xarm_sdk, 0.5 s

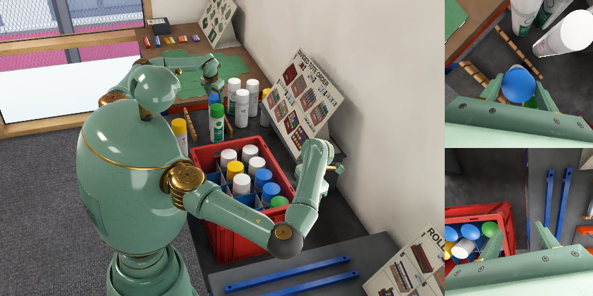R 417 -404 299, -1 1 -100, -20 -98 -1, 66. L 635 391 192, 23 6 -97, 24 -97 0, 63. Base. Camera -332 -957 1264, 46 61 -64, 80 -59 1
right.set_servo_cartesian([417.2, -403.6, 299.1, -179.2, 0.5, -11.7])
right.set_gripper_position(512)
left.set_servo_cartesian([635.4, 391.1, 192.2, -179.9, -13.8, 14.1])
left.set_gripper_position(490)
base.move(0.0, 0.0, 0.0)

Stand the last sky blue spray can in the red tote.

right.set_servo_cartesian([417.7, -403.2, 299.2, -179.3, 0.6, -11.7])
left.set_servo_cartesian([635.2, 393.5, 210.6, -179.9, -13.4, 12.7])
left.set_gripper_position(413)
